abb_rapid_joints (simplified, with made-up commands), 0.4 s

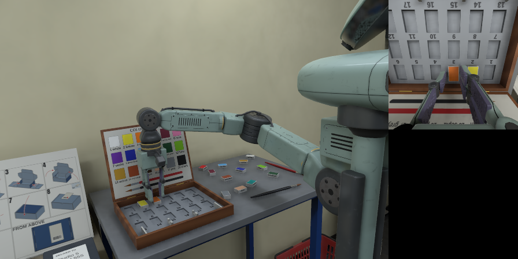R joints 4 103 -82 87 103 -99 78, 644 358 48, 0 0 -100, -11 99 0, 30. Torso joints 576. Base. Camera -176 548 422, 90 -38 -20, -40 -92 -6
MoveAbsJ [4.4,103.2,-81.7,87.0,103.0,-98.8,78.3], v10, fine, tool0;
g_MoveTo 30.0;
Set_torso [575.9];
Set_base [0.0,0.0,0.0];

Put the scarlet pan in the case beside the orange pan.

MoveAbsJ [15.4,105.8,-77.0,96.3,107.8,-100.8,88.3], v200, fine, tool0;
